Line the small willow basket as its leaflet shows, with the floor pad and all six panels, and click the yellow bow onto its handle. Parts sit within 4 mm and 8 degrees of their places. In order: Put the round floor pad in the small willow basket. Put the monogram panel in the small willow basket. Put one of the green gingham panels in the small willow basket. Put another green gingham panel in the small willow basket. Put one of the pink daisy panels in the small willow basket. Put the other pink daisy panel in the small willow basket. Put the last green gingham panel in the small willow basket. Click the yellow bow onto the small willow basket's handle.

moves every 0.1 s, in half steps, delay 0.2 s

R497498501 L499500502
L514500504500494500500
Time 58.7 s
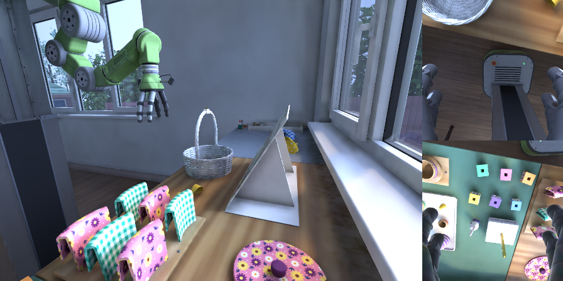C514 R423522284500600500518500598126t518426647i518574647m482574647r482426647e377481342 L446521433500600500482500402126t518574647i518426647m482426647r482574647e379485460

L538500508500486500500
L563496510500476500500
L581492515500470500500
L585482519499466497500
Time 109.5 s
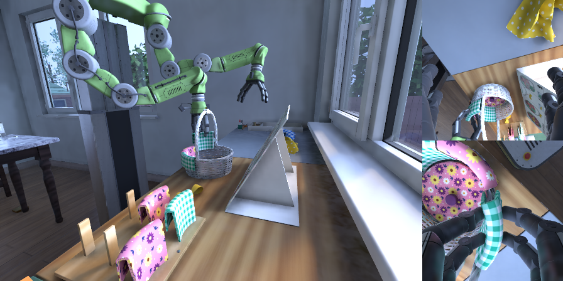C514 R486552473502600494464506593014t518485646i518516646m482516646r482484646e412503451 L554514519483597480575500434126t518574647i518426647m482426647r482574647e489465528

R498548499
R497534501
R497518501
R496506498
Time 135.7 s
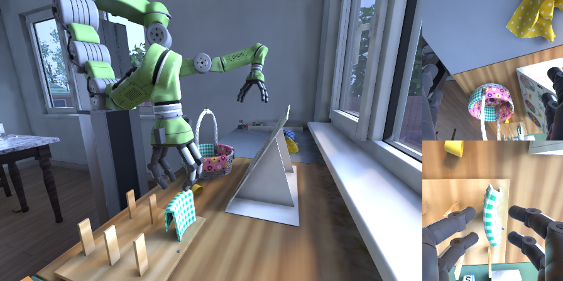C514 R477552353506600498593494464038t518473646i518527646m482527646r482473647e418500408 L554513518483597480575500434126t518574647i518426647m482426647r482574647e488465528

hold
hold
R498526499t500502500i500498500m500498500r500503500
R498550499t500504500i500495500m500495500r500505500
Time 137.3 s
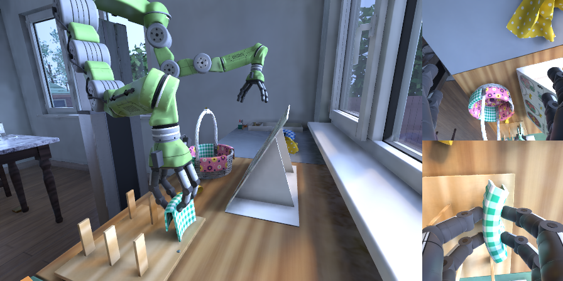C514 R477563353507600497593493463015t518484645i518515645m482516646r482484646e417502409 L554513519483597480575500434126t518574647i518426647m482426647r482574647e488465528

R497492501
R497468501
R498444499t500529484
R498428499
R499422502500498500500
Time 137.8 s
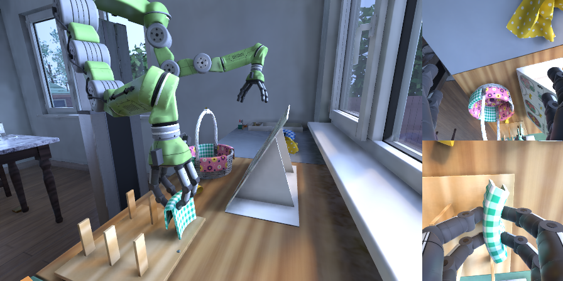C514 R477559353507600497593492463014t519485645i518515645m482515646r482485646e417501409 L554513519483597480575500434126t518574647i518426647m482426647r482574647e488465528

R500432504500494500500
R502448510501488503500
R507466520501478503500
R512478529500468500500
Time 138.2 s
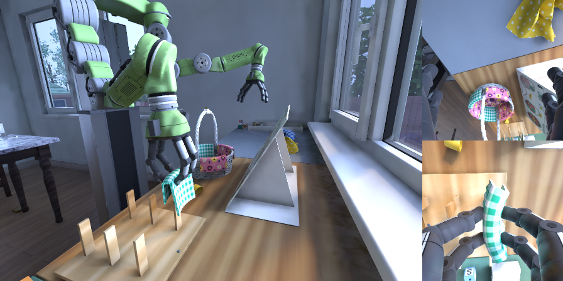C514 R477545354508600497594492466014t519485645i518515645m482515646r482485646e419499408 L554513519483597480575500434126t518574647i518426647m482426647r482574647e488465528

R514486534500462500500
R513490536502460501500
R513490536502460501500
R513492536500462500500
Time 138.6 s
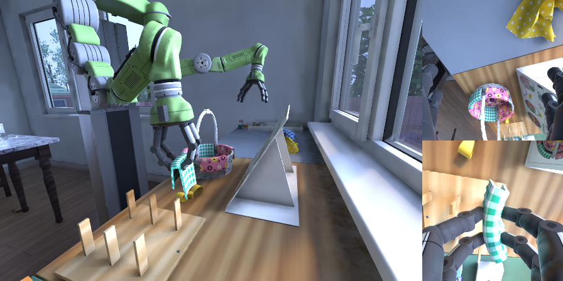C514 R480540360507600499599493490014t519485645i518515645m482515646r482485646e420498410 L554513519483597480575500434126t518574647i518426647m482426647r482574647e488465528

R515492537500462500500
R515492537500460500500
R513492536500460500500
R512494538502462501500
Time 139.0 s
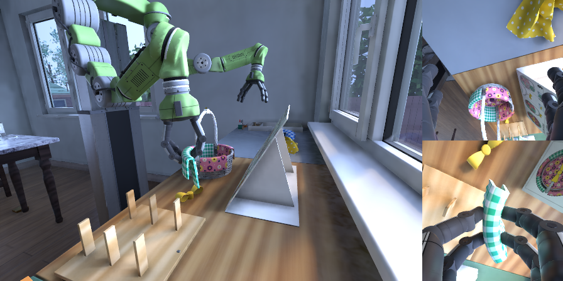C514 R484539368507600501598493519014t519485645i518515645m482515646r482485646e421498413 L554513519483597480575500434126t518574647i518426647m482426647r482574647e488465528

R514492539502462501500
R516492539501462498500
R514492539501462498500
R514492539500462500500
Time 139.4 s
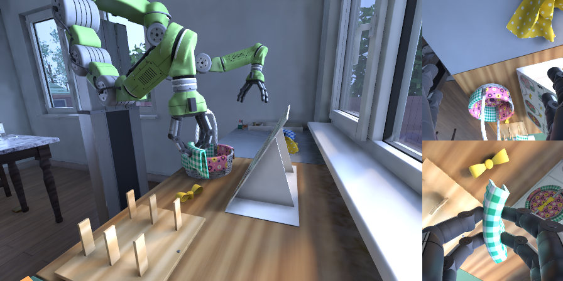C514 R487537376506600503588493546014t519485645i518515645m482515646r482485646e422498416 L554513519483597480575500434126t518574647i518426647m482426647r482574647e488465528

R515492541502460501500
R515492541502460501500
R515494541500462500500
R516494539501462498500
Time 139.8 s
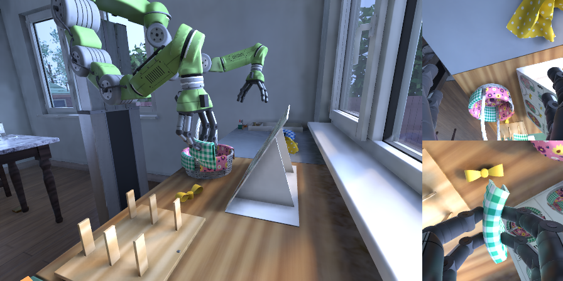C514 R491536385505600505571493570014t519485645i518515645m482515646r482485646e424496419 L554513519483597480575500434126t518574647i518426647m482426647r482574647e488465528

R517492542501462498500
R517492542500462500500
R515494541500462500500
R515496541500462500500
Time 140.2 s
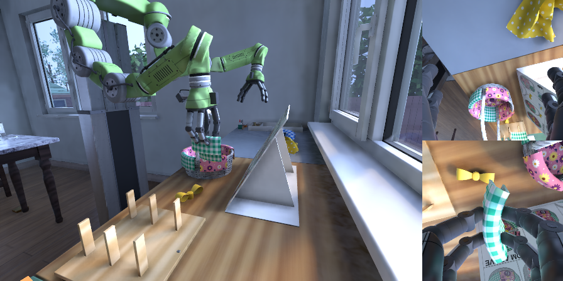C514 R495535394504600506549493587014t519485645i518515645m482515646r482485646e426495422 L554513519483597480575500434126t518574647i518426647m482426647r482574647e488465528

R517496542501460498500
R515496541501460498500
R515496541500462500500
R516498539502462501500
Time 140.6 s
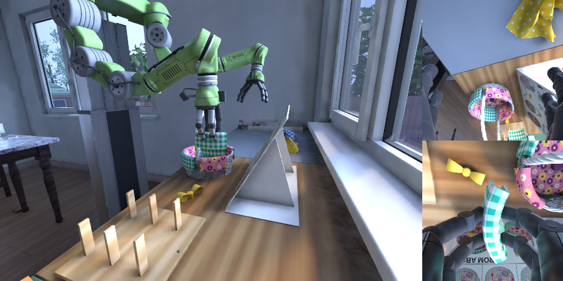C514 R499534403502600507521493597014t519485645i518515645m482515646r482485646e429493425 L554513519483597480575500434126t518574647i518426647m482426647r482574647e488465528

R517498538503462499500
R517500538501462498500
R516502539498460499500
R515502537500462500500
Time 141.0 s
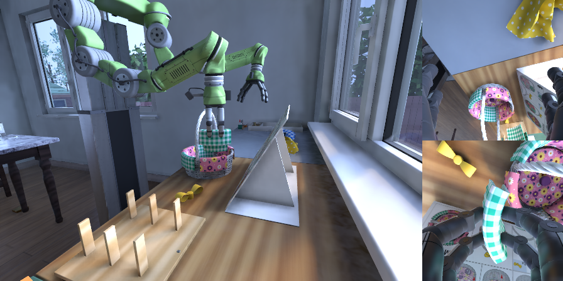C514 R503534411499600508493492599014t519485645i518515645m482515646r482485646e432491428 L554513519483597480575500434126t518574647i518426647m482426647r482574647e488465528

R515500537501462498500
R516502535501462498500
R516504535500462500500
R516504535500460500500
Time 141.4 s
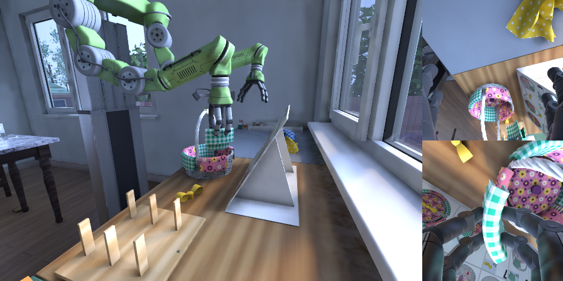C514 R507535420497600507465493593014t519485645i518515645m482515646r482485646e435489431 L554513519483597480575500434126t518574647i518426647m482426647r482574647e488465528

R514506534501460498500
R516506533501462498500
R514506532500462500500
R516506533500462500500
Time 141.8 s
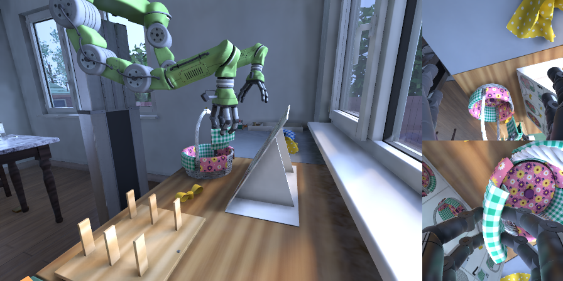C514 R511537427495600506439492579014t519485645i518515645m482515646r482485646e439487434 L554514519483597480575500434126t518574647i518426647m482426647r482574647e488465528

R515508530501462498500
R515508530501462498500
R514508528501464498500
R513508525501466498500
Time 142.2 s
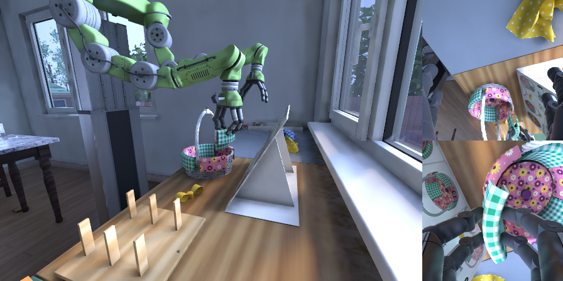C514 R515538434494600504419492559014t519485645i518515645m482515646r482485646e442485437 L554513519483597480575500434126t518574647i518426647m482426647r482574647e488465528

R508506521501472498500
R506504516501480498500
hold
R497500501500498500500
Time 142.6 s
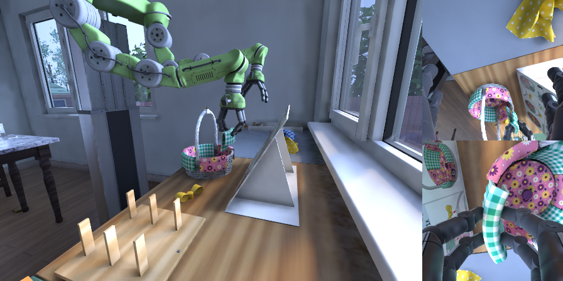C514 R518540439493600503408492538014t519485645i518515645m482515646r482485646e445483440 L554513519483597480575500434126t518574647i518426647m482426647r482574647e488465528

hold
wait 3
R496496498
hold
hold
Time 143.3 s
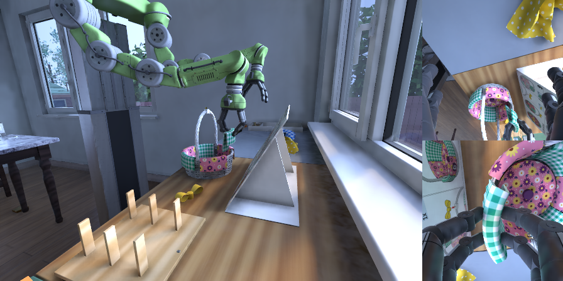C514 R518541440493600503407492536014t519485645i518515645m482515646r482485646e445483440 L554513519483597480575500434126t518574647i518426647m482426647r482574647e488465528

hold
R496520500498498499500
R496542500499498497500
R496556500
R498560499
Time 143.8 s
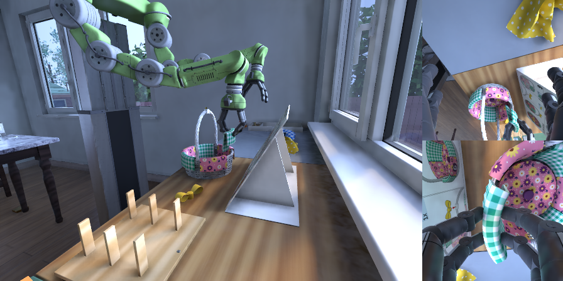C514 R518544440493600502407493535014t519485645i518515645m482515646r482485646e445485440 L554513519483597480575500434126t518574647i518426647m482426647r482574647e488465528

R496564498
R496562500
R496550500
R498534499
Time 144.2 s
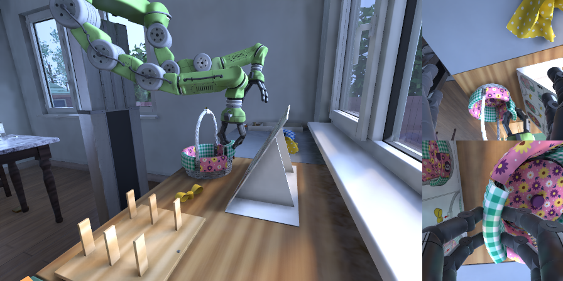C514 R518557440493600502407493535014t519485645i518515645m482515646r482485646e445487440 L554513519483597480575500434126t518574647i518426647m482426647r482574647e488465528

R496516498
hold
R496500500
hold
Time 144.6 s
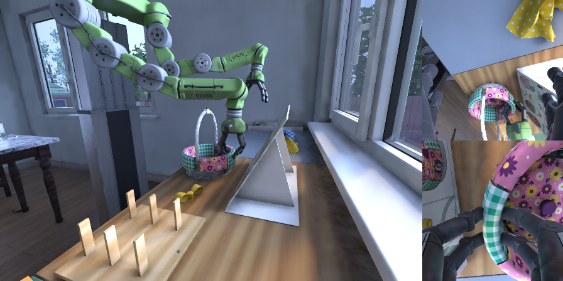C514 R518563440494600502407493535014t519485645i518515645m482515646r482485646e445488440 L554513519483597480575500434126t518574647i518426647m482426647r482574647e488465528

Rt499522489i501467483m501466481r501535480
R496502500t500508497i500488496m500487495r500513495
Rt500499500i500500501m500500501r500500501
Rt500499500i500501500m500501500r500499500
Rt500499500i500501500m500501500r500499500
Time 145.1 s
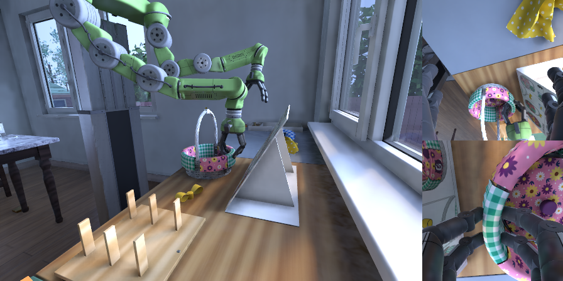C514 R518563440494600502407494536016t519484645i518516646m482516646r482484646e445488440 L554513519483597480575500434126t518574647i518426647m482426647r482574647e488465528

R496502498t500499499i500502499m500501499r500499499
R496494498t500494500i500505500m500506500r500494500
R496474498t500490501i500509500m500510500r500490500
R496454498t500492501m500508500
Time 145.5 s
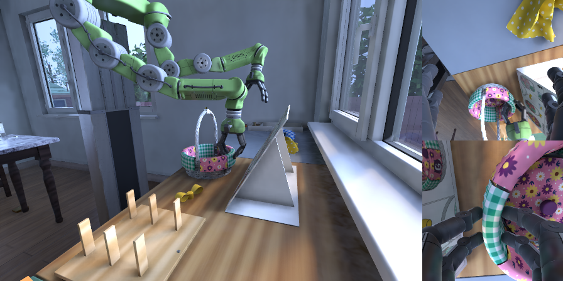C514 R518564440494600502407493535021t519482645i518519646m482519646r482482646e445488440 L554514519483597480575500434126t518574647i518426647m482426647r482574647e488465528

R491450490500502500500t500496501m500504500r500495500
R487456475500504500500r500499500
R476470449500508500500
R466482422498512499500
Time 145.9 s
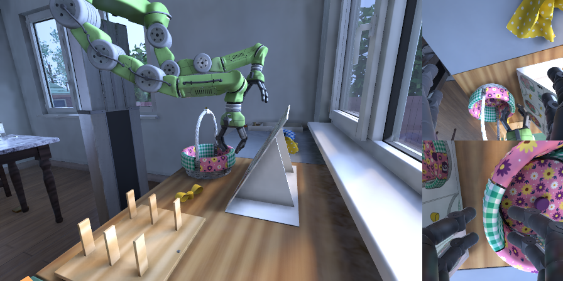C514 R517555438494600503407494536038t519473646i518527646m482527646r482473647e443488439 L554513519483597480575500434126t518574647i518426647m482426647r482574647e488465528

R456492405498516499500
R449496400499518497500
R441504405499518497500
R433510408498518499500
